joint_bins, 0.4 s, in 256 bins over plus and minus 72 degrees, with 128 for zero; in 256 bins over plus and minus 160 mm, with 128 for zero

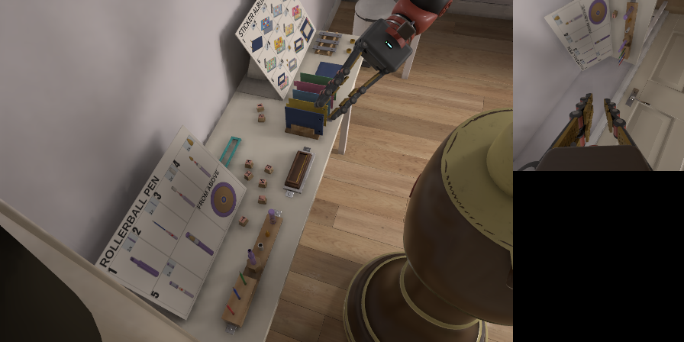R joints 30 6 34 126 71 72 -24, 401 75 450, 26 89 -38, -83 0 -56, 23. Torso joints 412. Camera 180 545 997, 39 -40 -83, -82 -56 -11

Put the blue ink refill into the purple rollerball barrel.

96 112 119 128 118 109 126 31 128
